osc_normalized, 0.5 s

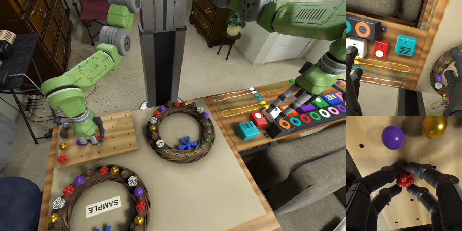R 481 -428 63, 0 0 -100, -97 22 0, 5, tips 19 -9 148, 18 12 147, -18 11 148, -18 -12 147. L 643 227 257, 0 0 -100, 19 -98 -1, 126, tips 18 74 147, 18 -74 147, -18 -74 147, -18 74 147. Base. Camera 833 -258 627, -54 22 -81, 30 95 6

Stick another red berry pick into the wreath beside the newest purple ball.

[-0.002, -0.002, 0.105, 0.000, 0.000, 0.000, 1.00, -0.003, 0.016, -0.010, 0.000, -0.054, -0.022, 0.000, -0.032, -0.019, 0.000, 0.060, -0.017, 0.000, 0.000, 0.000, 0.000, 0.000, 0.000, -1.00, 0.000, 0.000, 0.000, 0.000, 0.000, 0.000, 0.000, 0.000, 0.000, 0.000, 0.000, 0.000, 0.000, 0.000, 0.000]
